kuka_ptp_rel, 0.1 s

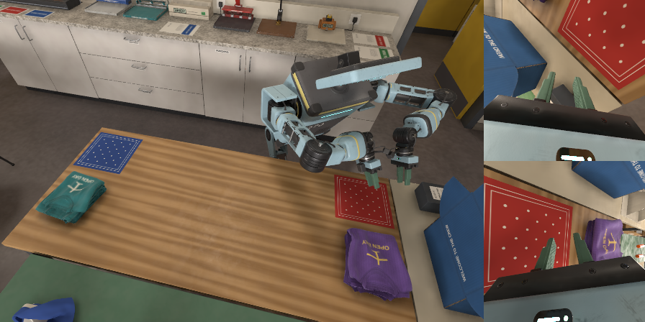R joints 126 10 -103 118 51 -84 33, 476 36 935, 65 11 -75, 75 -20 63, 34. L joints 125 52 -102 131 52 -69 -16, 512 177 935, 60 -13 -79, -76 20 -62, 34. Torso joints 390. Base. Camera 900 -809 1865, -61 28 -74, 38 92 4

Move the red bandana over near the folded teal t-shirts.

R: PTP_REL {A1 0.23, A2 0.45, A3 0.25, A4 -1.17, A5 2.24, A6 1.25, A7 -3.33}
L: PTP_REL {A1 -0.42, A2 -0.44, A3 0.58, A4 0.31, A5 0.77, A6 -1.12, A7 2.89}
